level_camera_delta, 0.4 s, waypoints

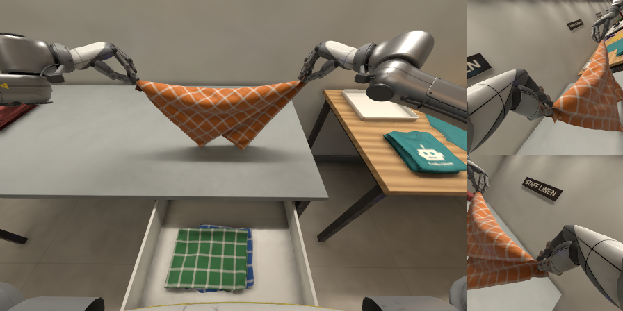R 229 254 560, -35 83 43, -51 -56 66, 0, tips 17 41 136, 27 55 136, 6 54 137, -11 51 131. L -326 258 560, 39 83 39, -58 55 -60, 0, tips 17 -41 136, 26 -54 136, 6 -55 136, -11 -51 131. Base. Head 0 49. Camera 1363, 0 75 66, 100 0 0

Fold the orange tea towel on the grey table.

R500570580504500502500t503523491i496488495m500493496r500500500 L500570580499494502500t503478492i497513495m500507496 B500500500 E500500
